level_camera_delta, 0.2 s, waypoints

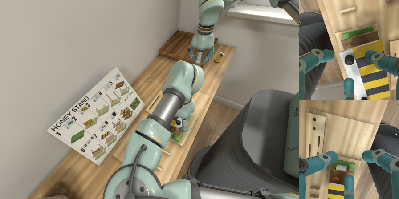R 193 449 545, 0 100 0, 65 0 -76, 46, tips 0 -30 147, 28 16 146, -27 15 147. L 66 501 260, 0 100 0, -96 0 27, 57, tips 0 37 146, 31 -18 147, -31 -18 146. Base. Camera 728, -8 80 59, 100 10 0

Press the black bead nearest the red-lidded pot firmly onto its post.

R480511446500500500491t500505500i496498500m505497500 L456475460500500500513t500507500i506497500m494497500 B500500500
